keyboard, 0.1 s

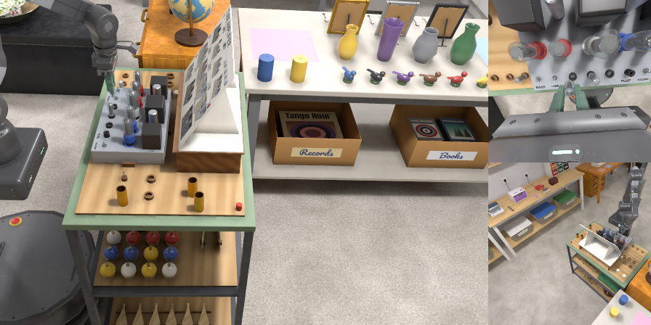R -369 919 1327, 0 100 1, 5 1 -100, 19. Base. Camera 1068, 5 68 73, 100 -7 0

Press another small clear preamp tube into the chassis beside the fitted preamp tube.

> d1 f7 s1 x11
